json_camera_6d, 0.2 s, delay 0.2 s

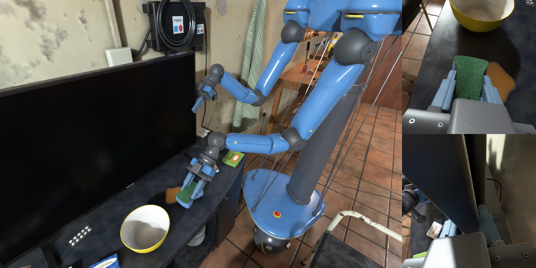R -45 -120 887, -54 82 -19, -75 -37 55, 32. L -44 221 729, -49 87 -9, -75 -36 55, 43. Camera 1370, 0 -83 -55
{"right": {"position": [-0.045, -0.120, 0.887], "rotation": [-0.382, -0.443, -0.811, -0.750, -0.365, 0.552], "gripper": 0.032}, "left": {"position": [-0.044, 0.221, 0.729], "rotation": [-0.445, -0.339, -0.829, -0.751, -0.364, 0.552], "gripper": 0.043}}

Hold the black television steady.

{"right": {"position": [-0.045, -0.120, 0.887], "rotation": [-0.382, -0.443, -0.811, -0.749, -0.366, 0.553], "gripper": 0.029}, "left": {"position": [-0.069, 0.235, 0.740], "rotation": [-0.443, -0.340, -0.829, -0.750, -0.365, 0.551], "gripper": 0.043}}
